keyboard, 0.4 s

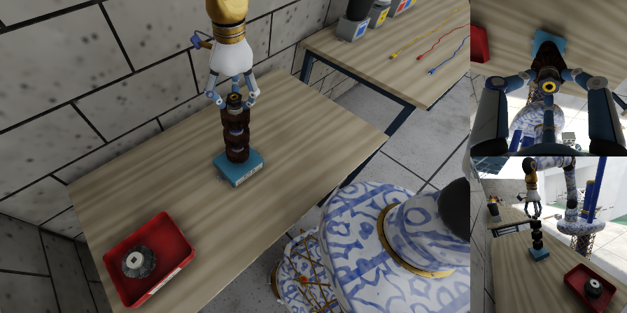R -19 355 405, 1 100 0, 90 -1 43, 47, tips 0 -32 146, 28 16 147, -27 16 147. Base. Camera 669, -4 83 56, 100 5 0

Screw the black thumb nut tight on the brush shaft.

> k1 q52
